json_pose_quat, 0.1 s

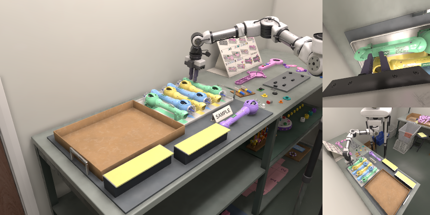R 816 -239 81, 6 -4 -100, -85 52 -7, 20. Base. Camera 579 1234 663, 25 -85 -46, -96 -28 0
{"arm": {"position": [0.816, -0.239, 0.081], "rotation": [0.016, -0.491, 0.870, -0.033], "gripper": 0.020}, "base": [0.000, 0.000, 0.000]}

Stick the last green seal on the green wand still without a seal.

{"arm": {"position": [0.819, -0.240, 0.079], "rotation": [0.014, -0.491, 0.871, -0.029]}}
